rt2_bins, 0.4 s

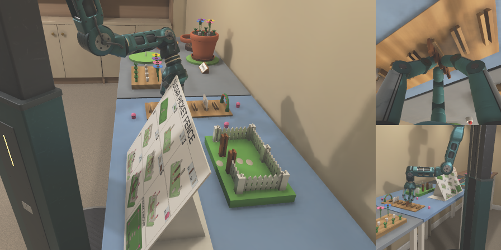R 405 -142 51, 12 10 -99, 30 95 13, 9, tips 0 -11 152, 12 7 153, -12 7 153. Base. Camera -477 -711 559, 75 42 -51, 52 -85 5

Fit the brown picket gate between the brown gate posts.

0 126 126 144 128 128 128 255 128 138 122 116 121 120 140 121 120 128 128 128
